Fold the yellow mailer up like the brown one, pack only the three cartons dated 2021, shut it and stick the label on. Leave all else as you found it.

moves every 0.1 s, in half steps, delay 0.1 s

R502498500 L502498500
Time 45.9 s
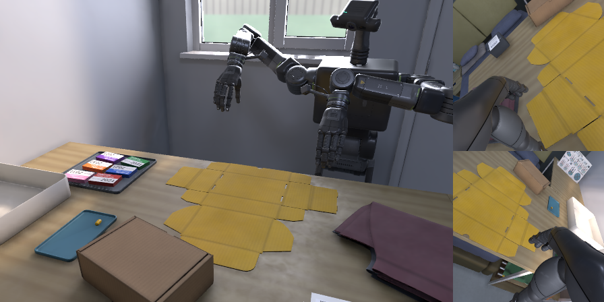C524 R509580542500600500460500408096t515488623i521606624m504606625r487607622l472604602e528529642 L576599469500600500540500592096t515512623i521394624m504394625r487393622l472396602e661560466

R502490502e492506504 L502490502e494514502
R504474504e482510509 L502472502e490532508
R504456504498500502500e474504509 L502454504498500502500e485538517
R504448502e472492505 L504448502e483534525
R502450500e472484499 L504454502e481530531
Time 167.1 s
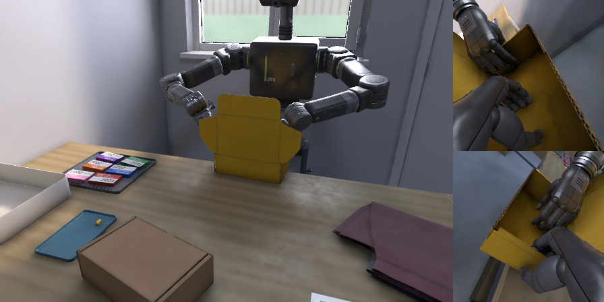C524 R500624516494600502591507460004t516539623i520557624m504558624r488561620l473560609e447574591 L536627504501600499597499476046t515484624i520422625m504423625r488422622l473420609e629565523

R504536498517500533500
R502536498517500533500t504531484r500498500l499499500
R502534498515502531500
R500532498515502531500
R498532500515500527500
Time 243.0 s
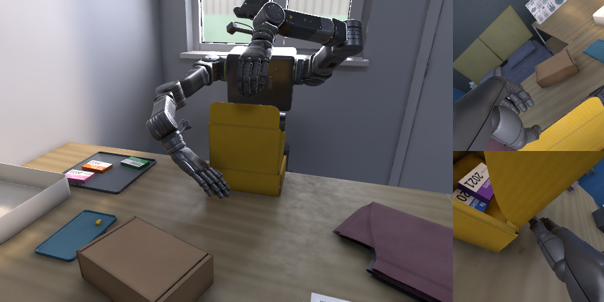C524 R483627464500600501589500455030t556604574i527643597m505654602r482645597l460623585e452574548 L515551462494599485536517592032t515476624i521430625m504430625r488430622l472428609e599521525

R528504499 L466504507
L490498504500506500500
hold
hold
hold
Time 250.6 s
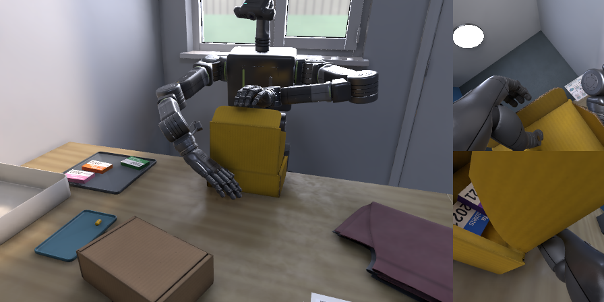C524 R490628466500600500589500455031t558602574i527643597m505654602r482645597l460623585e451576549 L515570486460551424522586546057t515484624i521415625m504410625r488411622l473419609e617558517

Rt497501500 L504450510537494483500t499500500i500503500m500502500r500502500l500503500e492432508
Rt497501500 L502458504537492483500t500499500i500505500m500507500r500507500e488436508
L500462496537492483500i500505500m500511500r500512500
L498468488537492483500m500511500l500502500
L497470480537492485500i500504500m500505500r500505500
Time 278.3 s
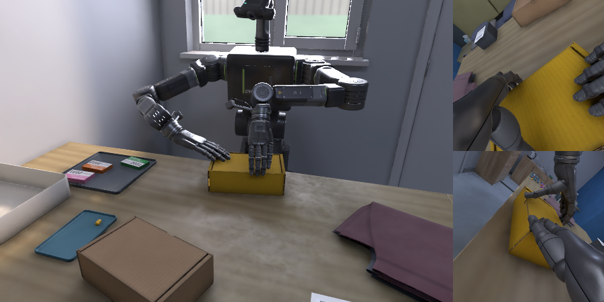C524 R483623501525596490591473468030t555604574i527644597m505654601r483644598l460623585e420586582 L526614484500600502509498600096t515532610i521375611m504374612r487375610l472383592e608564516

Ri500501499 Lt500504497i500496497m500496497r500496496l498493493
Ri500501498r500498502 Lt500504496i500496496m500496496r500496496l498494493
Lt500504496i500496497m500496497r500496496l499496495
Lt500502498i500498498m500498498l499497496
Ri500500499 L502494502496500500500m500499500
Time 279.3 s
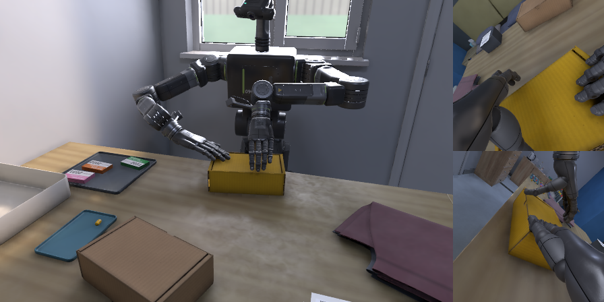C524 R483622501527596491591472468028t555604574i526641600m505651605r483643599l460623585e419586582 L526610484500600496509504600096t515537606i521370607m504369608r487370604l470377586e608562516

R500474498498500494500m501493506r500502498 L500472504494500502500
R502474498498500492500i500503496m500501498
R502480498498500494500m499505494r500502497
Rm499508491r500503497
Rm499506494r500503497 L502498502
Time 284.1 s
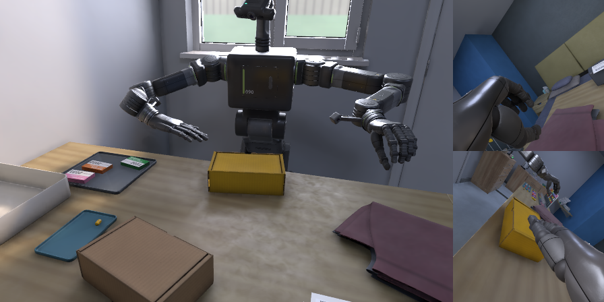C524 R466609503532594489589466469029t555604574i526642599m504653602r482645597l460623585e415581588 L607587433503570428497572570031t515476625i521430625m504430625r487429621l472428609e658565544

B501501499
B506507489
B515517473
B525527455
B533536443
R506502492 B537540436
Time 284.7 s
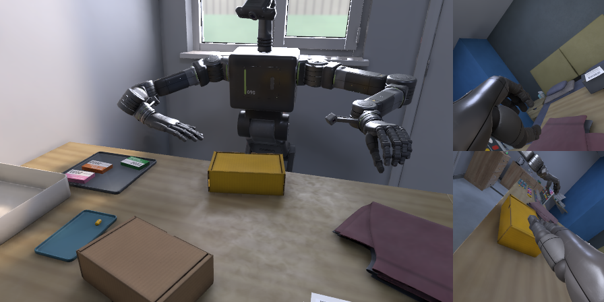C524 R462608503532594486586466463029t555604574i526642599m504653602r482645597l460623585e418581590 L597586423497569428502572569031t515476625i521430625m504430625r487429621l472428609e657565529

B539542432
B537539435
L496494504 B531533445
B523525459
B513514476
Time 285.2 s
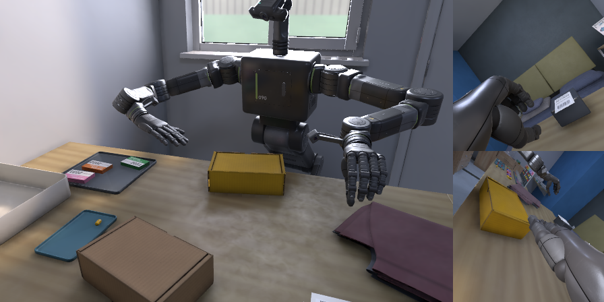C524 R451609499527594480574466442029t555604574i526642599m504653602r482645597l460623585e430581596 L563588388480570431519572567031t515476625i521430625m504430625r487429621l472428609e645565476

hold
hold
hold
hold
hold
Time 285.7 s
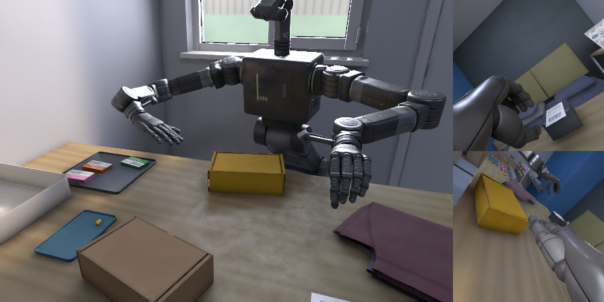C524 R449609501527594479573466441029t555604574i526642599m504653602r482645597l460623585e430581597 L559586387478569431521572566031t515476625i521430625m504430625r487429621l472428609e644565474

hold
hold
Ri500502498
R500496504i500503497
hold
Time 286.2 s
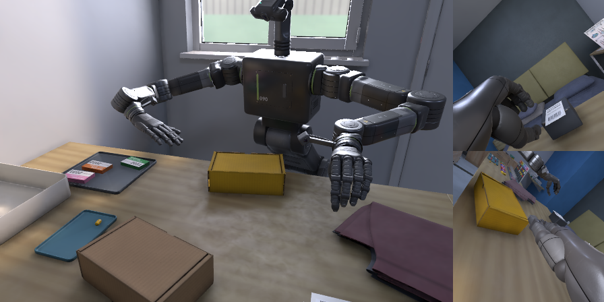C524 R450609500527594479573466441030t555604574i527643598m504653602r482645597l460623585e430581597 L559587386478570432521572566031t515476625i521430625m504430625r487429621l472428609e644565473

Ri500502497
L498508492
L493528472
Ri501502498 L486546453
L484554445
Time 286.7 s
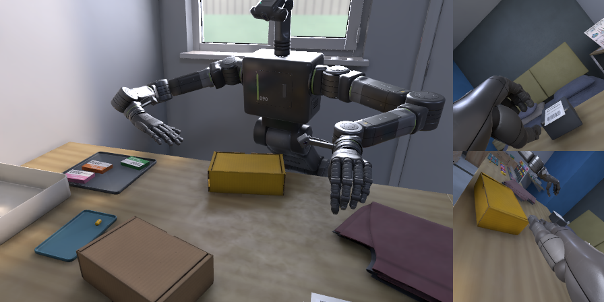C524 R450609500527594479573466441030t555604574i526643598m504653602r482645597l460623585e430581597 L558589384478570432521572566031t515476625i521430625m504430625r487429621l472428609e642566472

L484552443
Ri500501499 L486552445
L486552445
L484552445e435528483
L486542455
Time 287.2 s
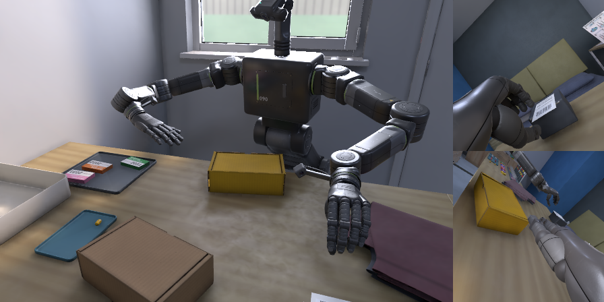C524 R449609500527594479573466441031t555604574i527645595m504653602r482645597l460623585e430581597 L554603369478570432521572567031t515476625i521430625m504430625r487429621l472428609e630573468

L493524476
hold
L502494502498498500500
hold
hold
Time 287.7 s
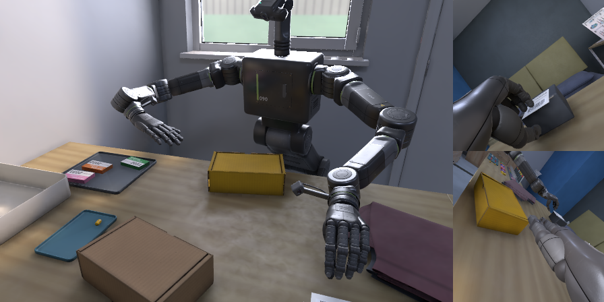C524 R449609500527594479573466441031t555604574i527645595m504653602r482645597l460623585e430581597 L552609363478570431521572566031t515476625i521430625m504430625r487429621l472428609e623576466

L497504484
L493510468
L489512462
L491508464
L491502468
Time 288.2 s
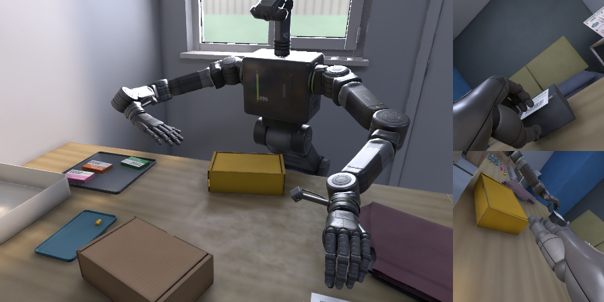C524 R449609500527594479573466441031t555604574i527645595m504653602r482645597l460623585e430581597 L551611358479570431520572566031t515476625i521430625m504430625r487429621l472428609e617578465

L493498470
L491496472
L493498474
L493498484
hold
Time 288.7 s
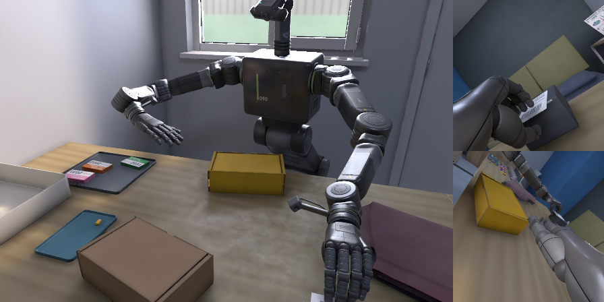C524 R449609500527594479573466441031t555604574i527645595m504653602r482645597l460623585e430581597 L549612350478569431521572566031t515476625i521430625m504430625r487429621l472428609e605580465

L502496502
hold
hold
hold
Lt500497500i500502500m500503500r500502500l500503500
Lt500495500i500505500m500505500r500505500l500505500
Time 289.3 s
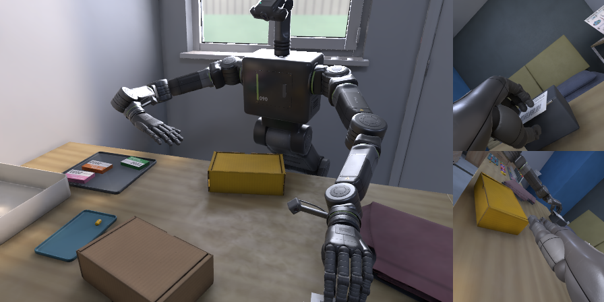C524 R449609500527594479573466441031t555604574i527645595m504653602r482645597l460623585e430581597 L548612349479569431520572566031t515476625i521430625m504430625r487430621l472428609e602580465

Lt500495500m500505500
Lt500495500i500505500m500505500r500505500l500505500
Lt500495500i500505500m500505500r500505500l500506500
Li500505500m500505500r500505500l500506500
Lt500495500i500505500m500505500r500505500l500506500
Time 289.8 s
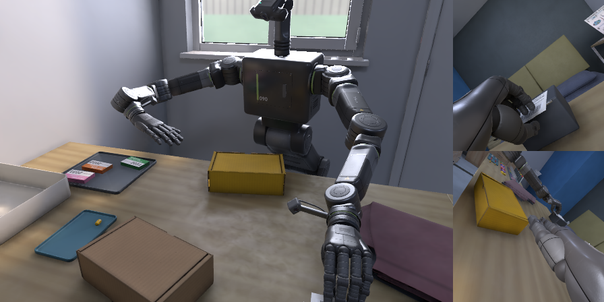C524 R449609500527594479573466441031t555604574i527645595m504653602r482645597l460623585e430581597 L548612349479569431520572566016t515469625i521437625m504438626r487437621l472436610e602580465

Lt500495500i500505500m500506500r500505500l500506500
Lt500495500i500505500m500501500r500505500l500506500
Lt500495500i500505500m500500499r500505500l500506500
Lt500499500i500503500m500503499r500505500
Lt500495498i500503499m500504499r500505500
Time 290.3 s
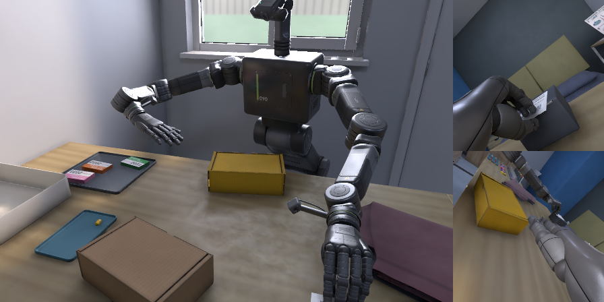C524 R449609500527594479573466441031t555604574i527645595m504653602r482645597l460623585e430581597 L548612349479569431520572566008t515464625i521443626m504441626r487444622l472445610e602580465

Lt501490497i500505498m500505499
Lt501487495i499506497r500502499
Lt501488496r500503499
Lt501488496i499506498m500506498l500501500
Lt501491497r501504498
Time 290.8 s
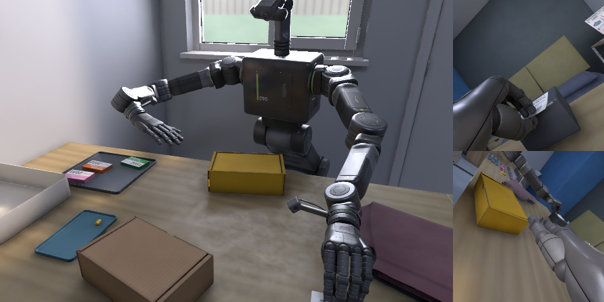C524 R449609500527594479573466441031t555604574i527645595m504653602r482645597l460623585e430581597 L548611349479569431521572566003t515461624i520444625m504442626r487446622l472446610e602580465

Li500506498
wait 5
Lm501506497r500502499
hold
hold
L502502502
L502492502
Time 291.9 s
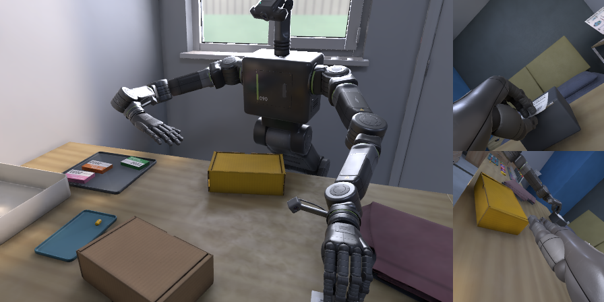C524 R449609500527594479573466441031t555604574i527645595m504653602r482645597l460623585e430581597 L548611349479569431520573566003t515461624i521445625m504443626r487446621l472447610e603580465

L502478502500500500500
L502466502498500502500
L502458504496500502500
L502456504
L500458504496500500500t500495498e508476496
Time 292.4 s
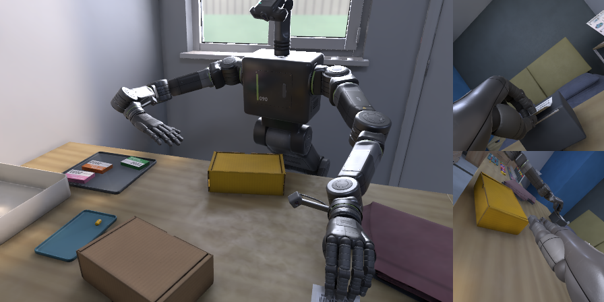C524 R449609500527594479573466441031t555604574i527645595m504653602r482645597l460623585e430581597 L548606349478568430520573565000t516458623i521446625m504446624r487448621l472447610e605578464

L500460502t500495499
L500462502496500502500
L502460502i500505498
L502460504496500502500l501501500
L502456506
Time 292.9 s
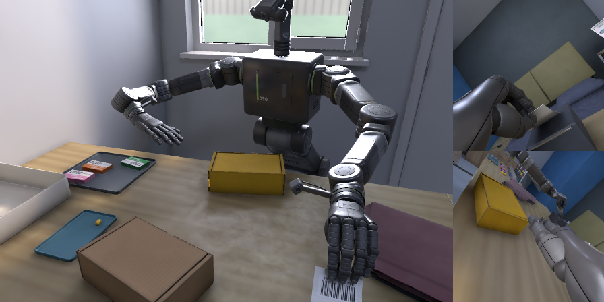C524 R449609500527594479573466441031t555604574i527645595m504653602r482645597l460623585e430581597 L548597349478566428519575563000t516458623i521446625m504446624r487448621l472447610e608573463

L502452512494500502500
L507442528490500502500
L514436540486500505500e556482506
L511452532e542486506
L507476516e516494501
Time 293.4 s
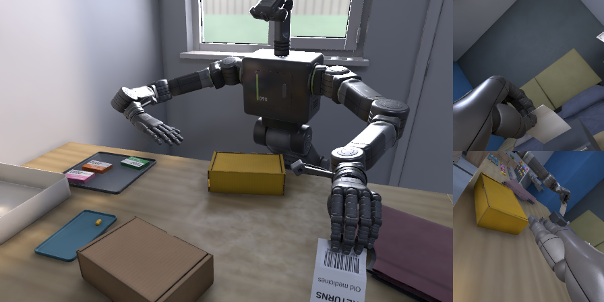C524 R449609500527594479573466441031t555604574i527645595m504653602r482645597l460623585e430581597 L550583354476560423517580557000t516458623i521446624m504446624r487448621l473448610e619568464

Le498502498
L498498500498500500500
hold
hold
hold
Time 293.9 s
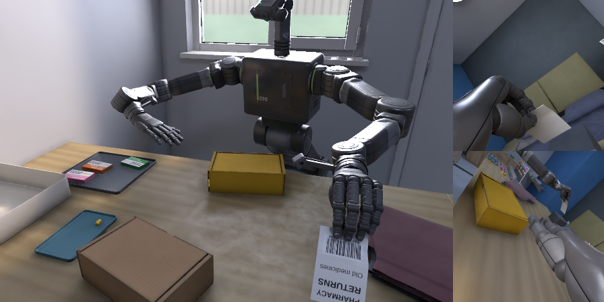C524 R449609500527594479573466441031t555604574i527645595m504653602r482645597l460623585e430581597 L550582355476559423517581556000t516458623i521446624m504446624r487448621l473448610e619568464

R502494502 L502492502
R502480502e512508494 L502478502e494512506
R500462502e520506489 L502460504e486514513
R500448502498500500500e525496485 L502446506e481506517
R500440504e525486483 L502438504498500500500e477492515
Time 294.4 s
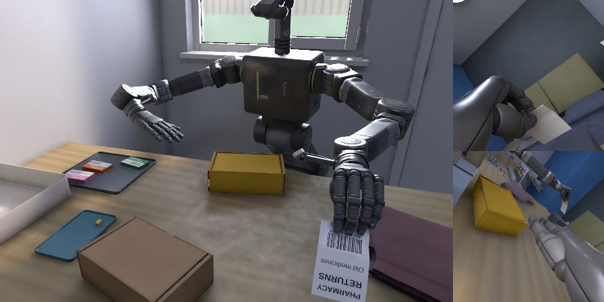C524 R450605500527594479573466441031t555604574i527645595m504653602r482645597l460623585e432582596 L550578355476559423517581556000t516458623i521446624m504446624r487448621l473448610e618569465

R502442502e523480483 L500442502e474484513
R502452502e519474485 L500452500e474478513
R500458500e518470487 L500458502e476474513
R500458502e518468489 L500458502e476472513
R500456502e518468487 L500454502500500500500m500502500e474470511
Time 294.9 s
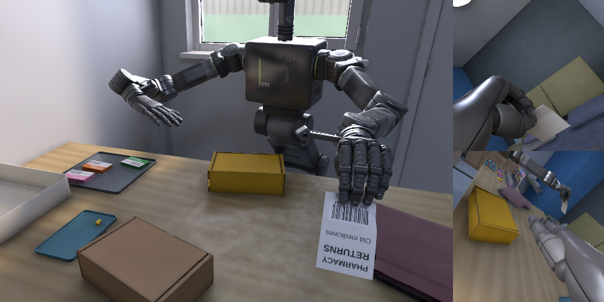C524 R450592500527594478573466441031t555604574i527645595m504653602r482645597l460623585e437577593 L550565355476558422517581555000t516458623i521446624m504446624r487448621l473448610e613565469

R502456502e518468487 L502456502e474470511
R500456502e517468485 L500458502e472470511
R500458500e519470485 L500462502t499494498e470470511
R500468502502500500500e522474487 L500470502502500500500e468472513
Re520488487 L500484502e472486511
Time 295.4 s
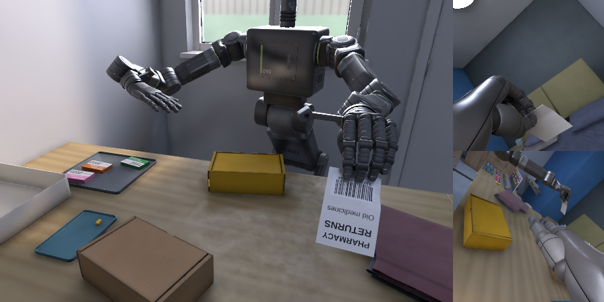C524 R449582500527594478573466441031t555604574i527645595m504653602r482645597l460623585e441569590 L550555355476558422517581555000t515458623i521447624m504446625r487448621l473448610e608558472

Le480500507
hold
hold
R502494502
hold
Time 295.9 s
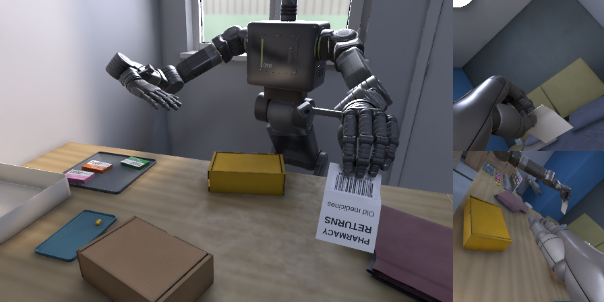C524 R449580500527594479573466441031t555604574i527645595m504653602r482645597l460623585e444568589 L550554355476559423517581556000t515458623i521447624m504446625r487448621l473448610e604557473

B499499502
B496495510
B491487523
B485478538
B479471551
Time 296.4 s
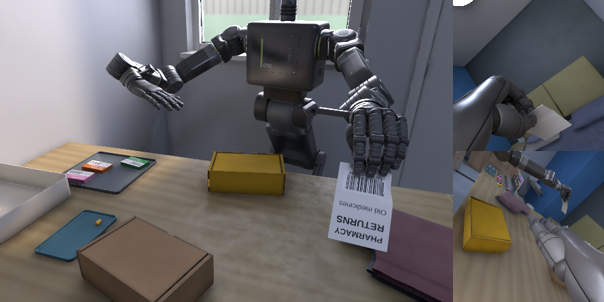C524 R452580498527594480575466443031t555604574i527645595m504653602r482645597l460623585e442568588 L557554356478559422515581557000t515458623i521447624m504446625r487448621l473448610e607556477

B475465561
B473460568
B472457573
B472457575
B473458573
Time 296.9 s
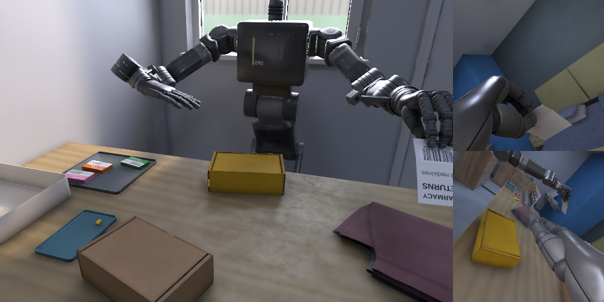C524 R465580497532594488587466464031t555604574i527645595m504653602r482645597l460623585e433567579 L602553386499559419501581559000t515458623i521447624m504446625r487448621l473448610e621556519

B475461567
B477466559
B481473548
B486481534
B492489521
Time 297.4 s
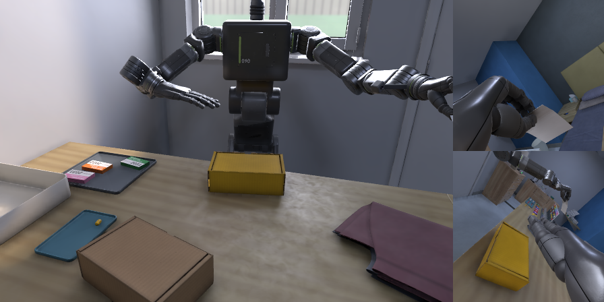C524 R475580497534594494592466482031t555604574i527645595m504653602r482645597l460623585e428567572 L632553417515559420489581557000t515458623i521447624m504446625r487448621l473448610e624556546

R504498498
hold
hold
hold
Lt500494498i500505499m500503499
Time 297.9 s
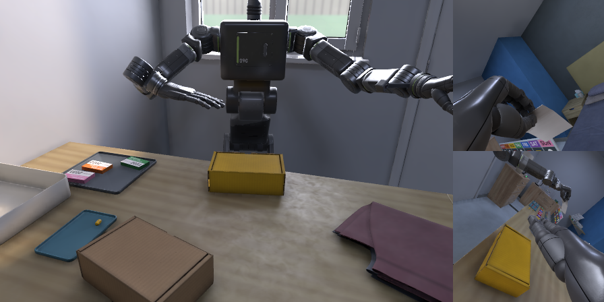C524 R478580496534594496593466486031t555604574i527645595m504653602r482645597l460623585e428567570 L638554422518559421486581557000t515458623i521447624m504446625r487448621l473448610e624556552

hold
hold
hold
Lt500493497m500503498l500501500
hold
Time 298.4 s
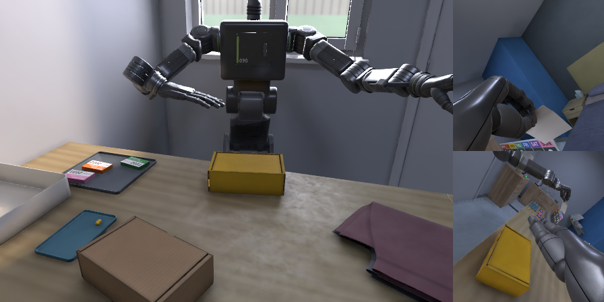C524 R477580497534594496593466486031t555604574i527645595m504653602r482645597l460623585e427567570 L638553422518559421487581557000t515458624i521447625m504447625r487448621l473448610e624556552

hold
R494504504500502500500 L461506526500502500500
R488512506 L424516549498506500500
R482516509500504498500 L400524564498508500500
R482516509498504498500 L402520564498508500500
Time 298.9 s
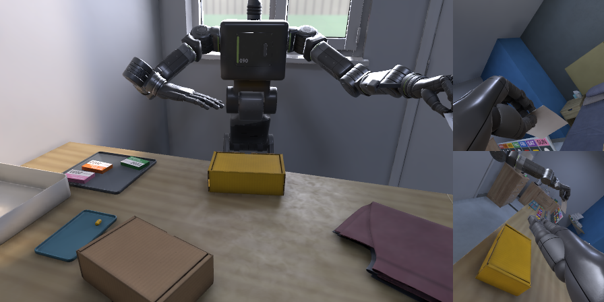C524 R477581497534594496593466485031t555604574i527645595m504653602r482645597l460623585e427568571 L631555426517559421488581557000t515459623i521447625m504447624r487448621l473449610e626563555

R484516507 L400520562498508500500
R486518507500504500500 L398522560498508500500e489552532
R484518507500504500500 L400522560498508500500
R484516507500504500500 L400522560498508500500
R484516507498504500500 L400522560498508500500
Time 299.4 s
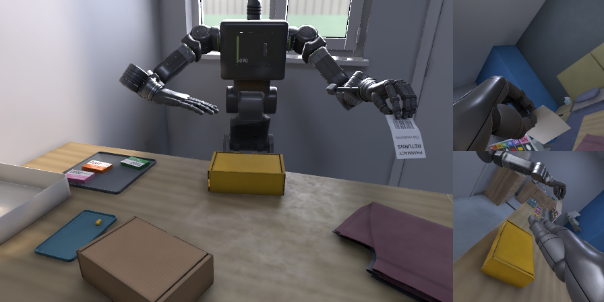C524 R473586498534594494592465482031t555604574i527645595m504653602r482645597l460623585e425570575 L606560441512557419491582556000t515459623i521447625m504447624r487448621l473449610e625578565

R484516507 L398522560498508500500
R486516507500504498500 L402522560500508500500e473540523
R486516507500504498500 L402522560500508500500e471536523
R486516507 L402522562498508500500e465536523
R486514507498504500500 L402520560498508500500t500493498i499506498m500502500
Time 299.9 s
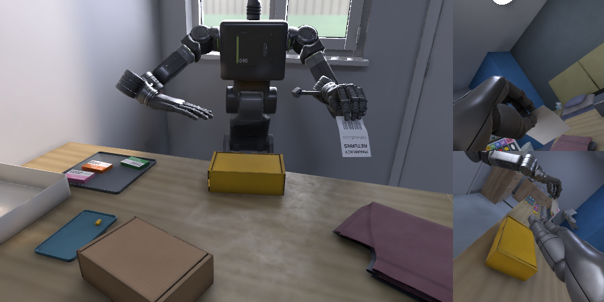C524 R469591499535593492591464479031t555604574i527645595m504653602r482645597l460623585e423572579 L581566456506556418495583556000t515459623i521447625m504447624r487448621l473449610e617589571

R486516507500504500500 L402522560498508500500
R486516507500504500500 L402522560498508500500
R486516507500504500500 L402522562498508500500e451532526
R486516509 L402522560498508498500e453528524
R486514509500504498500 L402520560498508500500e463518515
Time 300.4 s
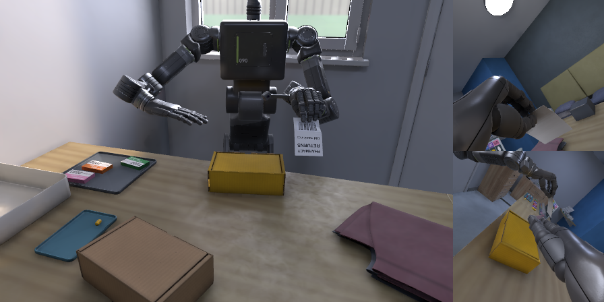C524 R465595500535593491590464476031t555604574i527645595m504653602r482645597l460623585e422574582 L557572470501555416499584555000t515459624i521448625m504447625r487448621l473449610e605598578

R486516507500504498500 L402522560500508500500e478504501
R486516507 L404520560498508500500e484498493
R488516506498504500500 L404522560498510500500e468506501
R488516506 L404524560498508500500e451516516
R488514506500504500500 L408520558500508500500
